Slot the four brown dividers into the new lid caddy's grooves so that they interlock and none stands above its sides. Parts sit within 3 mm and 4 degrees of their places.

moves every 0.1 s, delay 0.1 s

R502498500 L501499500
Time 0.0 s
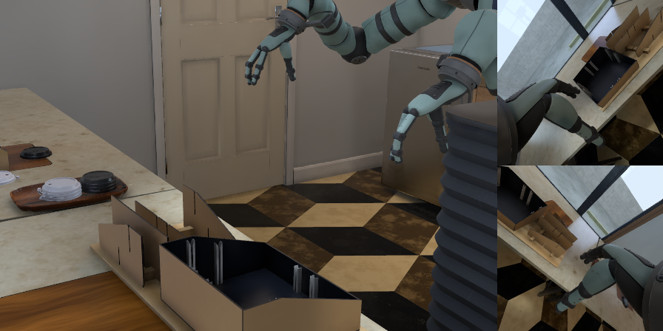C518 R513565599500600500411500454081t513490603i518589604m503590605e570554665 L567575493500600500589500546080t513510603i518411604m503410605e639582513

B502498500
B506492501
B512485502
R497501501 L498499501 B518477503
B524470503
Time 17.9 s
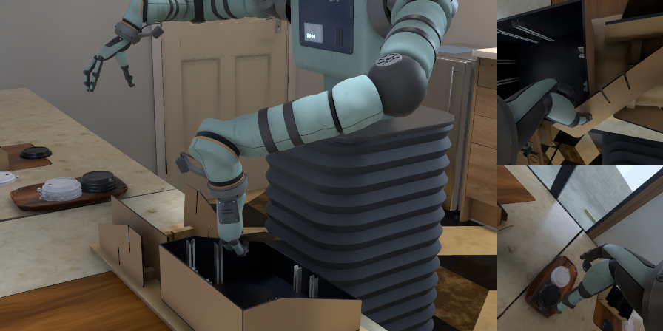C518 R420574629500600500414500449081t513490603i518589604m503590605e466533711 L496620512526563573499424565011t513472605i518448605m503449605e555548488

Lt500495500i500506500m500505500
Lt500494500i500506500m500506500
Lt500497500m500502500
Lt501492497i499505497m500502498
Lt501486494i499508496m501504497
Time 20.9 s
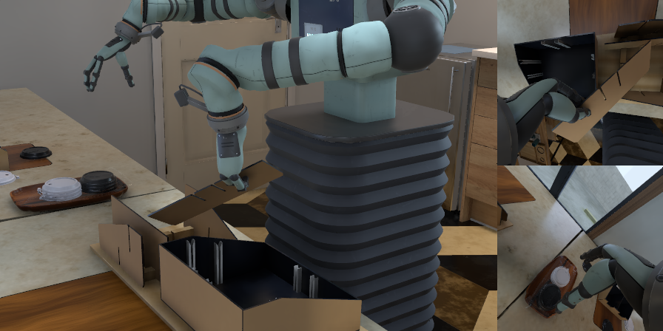C518 R420574629500600500414500449081t513490603i518589604m503590605e466533711 L496590512525564573500425566000t515465604i519454606m504456604e558529483

L507490487494508507500
L508496485493509509500
L509500481491511511500
L511501478489513513500
L511501478489513514500
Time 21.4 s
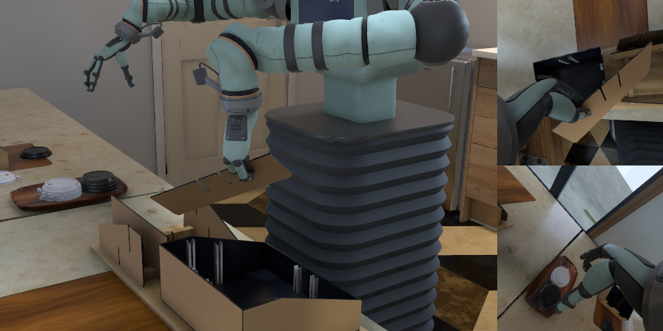C518 R420574629500600500414500449081t513490603i518589604m503590605e466533711 L499586504525576560522435573000t515465604i519454606m504456604e567527481

L511501479490512513500
L510501481491511512500
L509501482491511511500
L509501483491510510500
L509501484492510511500
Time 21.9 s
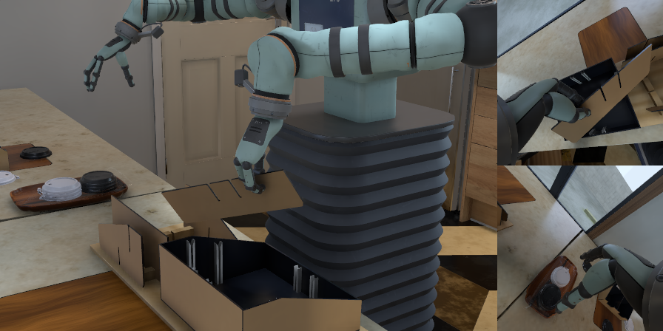C518 R420574629500600500414500449081t513490603i518589604m503590605e466534710 L503588493517589541550456574000t515465604i519454606m504457604e582528480

L510501483492510511500
L511501481491511512500
L511502478489513514500
L513503476488514515500
L513502477489513514500
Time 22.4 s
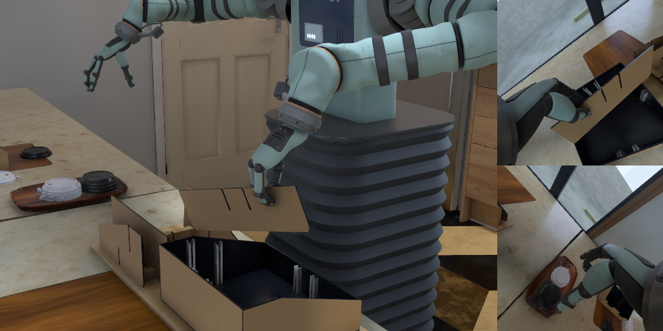C518 R420574629500600500414500449081t513490603i518589604m503590605e466534710 L507589482504597523572481567000t515465604i519454606m504457604e597525481

L511502480490512513500
L509502485492509510500
L506501490495506507500
L503499495498503504500
hold
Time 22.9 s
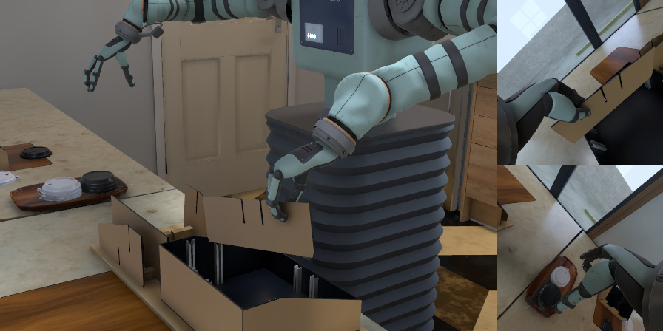C518 R420574629500600500414500449081t513490603i518589604m503590605e466534710 L512591470485599506586510550000t515465604i518454606m504456604e607522484

hold
L501499501
hold
hold
hold
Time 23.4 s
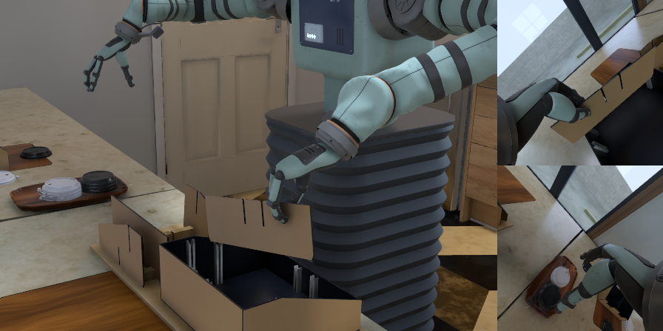C518 R420574629500600500414500449081t513490603i518589604m503590605e466534710 L512591469483598506587513548000t515465604i518454606m504456604e607521484

L501500501503502501500
L501501500505504502500
L500501499505504502500
L500501499505503502500
L501502500505503501500
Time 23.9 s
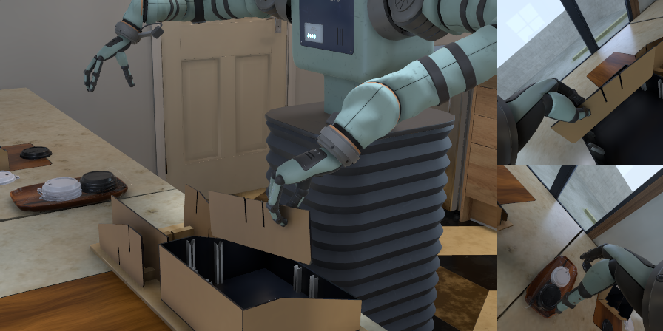C518 R420574629500600500414500449081t513490603i518589604m503590605e466534710 L512593469481597513589511545000t515465604i518454606m504456604e607521484

L501503500504503501500
L501504500505503501500
L501505500505503502500
L501503500503502502500
hold
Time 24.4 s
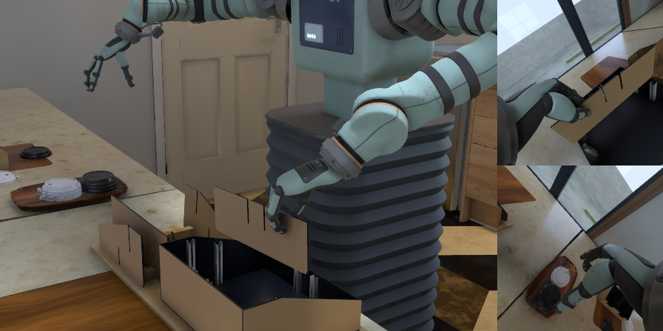C518 R420574629500600500414500449081t513490603i518589604m503590605e466534710 L512595469480595522591509541000t515465604i518454606m504456604e605522484

hold
hold
hold
hold
hold
L501504501500501500500
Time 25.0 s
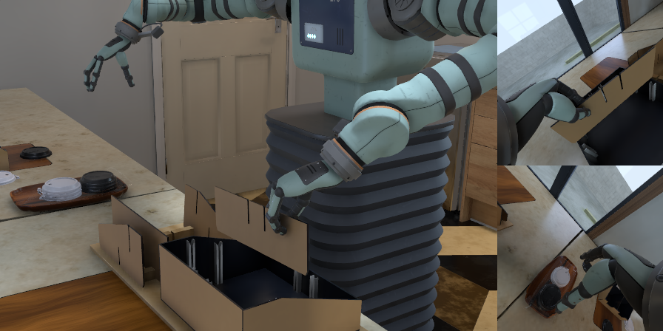C518 R420574629500600500414500449081t513490603i518589604m503590605e466534710 L512596469480595523591510540000t515465604i518454606m504456604e605523484

L501510501
L501511501
L501510501
L501509501
L500507501
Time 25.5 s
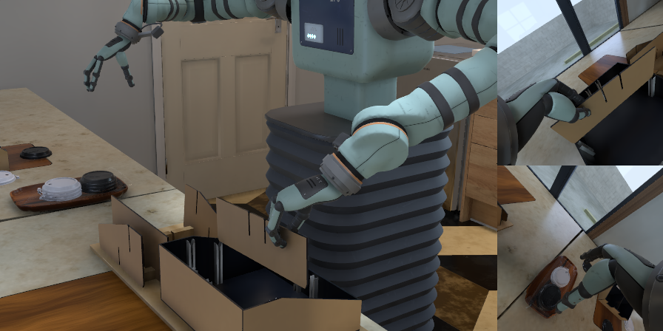C518 R420574629500600500414500449081t513490603i518589604m503590605e466534710 L512601469480595523591509540000t515465604i518454606m504456604e605527484

L499506502
L499505503501500501500
L500505502502500502500
L502507500503500502500
L502509500503500502500
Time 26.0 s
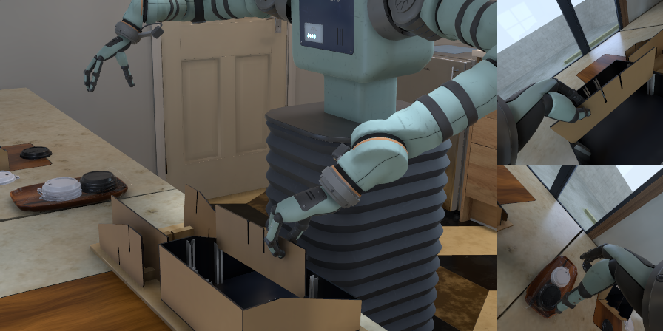C518 R420574628500600500414500449081t513490603i518589604m503590605e466534710 L512606469478594525591510540000t514465604i518454606m503456604e604530484

L501512500502500502500
L501515500
L501516500e497515502
L501518501e496514502
L502519500
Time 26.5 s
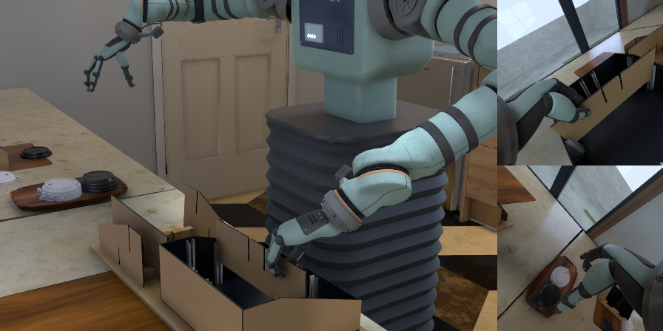C518 R420574629500600500414500449081t513490603i518589604m503590605e466534710 L512614469477593528591511540000t515465604i518454606m503456604e604539485

L502518500
L501517501
L500513501
L501509501
L501504501
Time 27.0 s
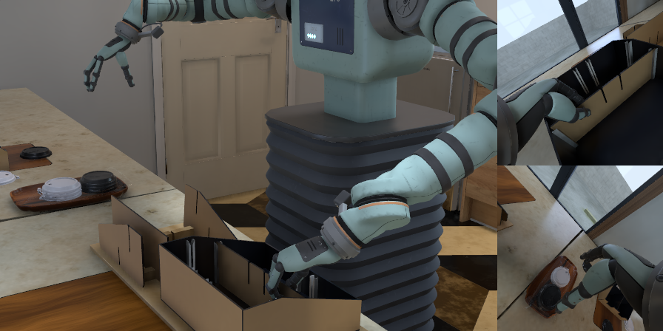C518 R420574629500600500414500449081t513490603i518589604m503590605e466534710 L512623469477593528591511540000t515465604i518454606m503456604e602548487

hold
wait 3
Lt501491497i499506498m500502499
L501498500t499500500i500501500m500501500
Lt500501500i500499500m500499500
Lt500501500i500498500m500498500
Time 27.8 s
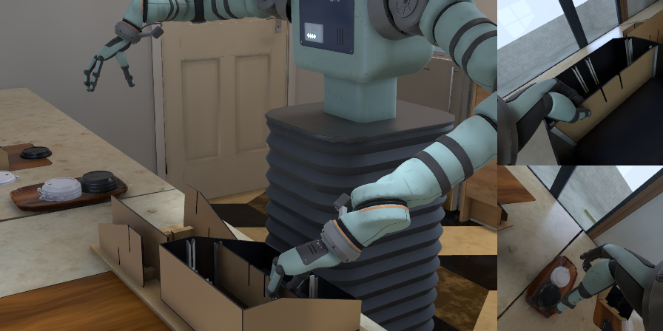C518 R420574629500600500414500449081t513490603i518589604m503590605e466534710 L512624468477593528591511540000t515467605i519453606m503456604e602549487

Lt500502500m500497500
Lt500502500i500497500m500497500
L500498501t499509499i500492499m500491500
Lt499514500i500488500m500486501
L501497501t499514500i499488500m500486501
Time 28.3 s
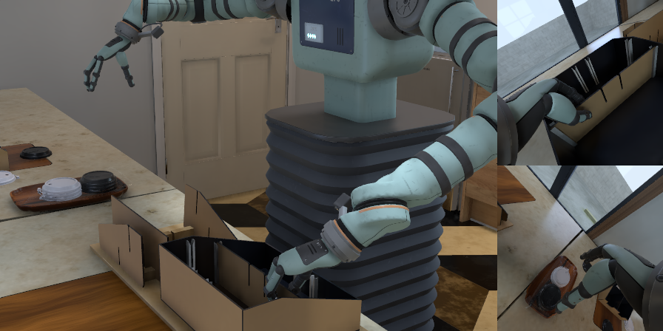C518 R420574629500600500414500449081t513490603i518589604m503590605e466534710 L512624469477593528591511540011t514472604i518448606m503449604e602549487

L501489501t499510500
L501479501
L501470500
L500464501
L496465504500500499500
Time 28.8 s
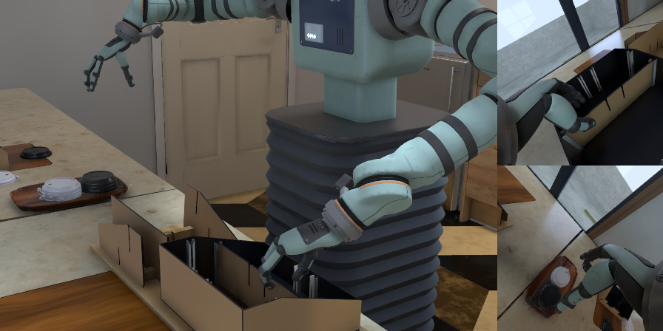C518 R420574629500600500414500449081t513490603i518589604m503590605e466534710 L512615468477593528591511540034t513484604i518438606m503437605e604542486

L491471508
L484480513499499498500
L478489518499499497500
L471495523498498496500
L465499527497498495500
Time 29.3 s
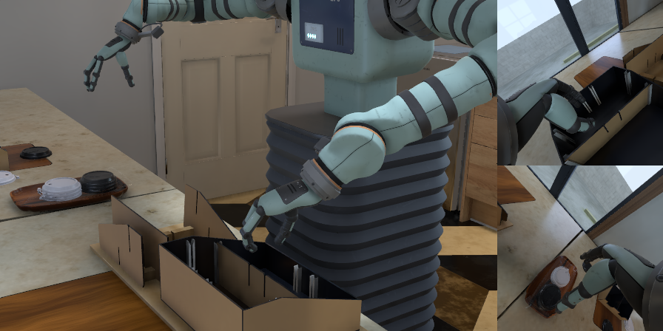C518 R420574629500600500414500449081t513490603i518589604m503590605e466534710 L504604475480595526591508541034t513484604i517438606m503437605e599529482

L459500530496497494500
L453500535496496494500
L450500537495496494500e449527503
L450501538495496493500
L450501538495496493500
